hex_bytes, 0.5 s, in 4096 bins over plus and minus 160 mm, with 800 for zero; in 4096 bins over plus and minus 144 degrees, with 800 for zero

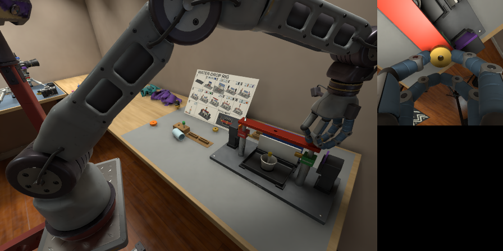R 360 315 395, 1 100 1, 100 -1 7, 25, tips 19 -19 146, 18 21 147, -18 5 141, -18 -5 141. Base. Camera 1291, -3 52 86, 100 6 0

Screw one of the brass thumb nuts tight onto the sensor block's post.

88473D8047FE7FFB59EBB800800800800800800800800800800800800800800800
